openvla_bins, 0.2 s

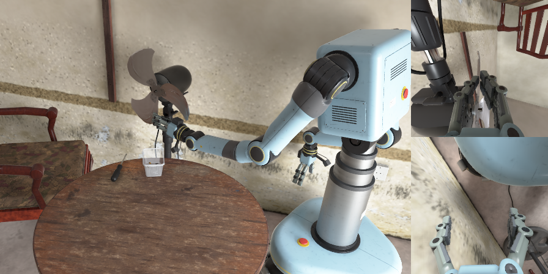R 460 192 1990, -5 86 51, -66 35 -67, 104. L -210 -82 1794, -76 -43 50, -62 23 -75, 3. Camera 1463, 5 -86 -51

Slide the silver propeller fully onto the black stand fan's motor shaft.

128 128 128 128 128 128 255 127 129 126 130 129 126 0
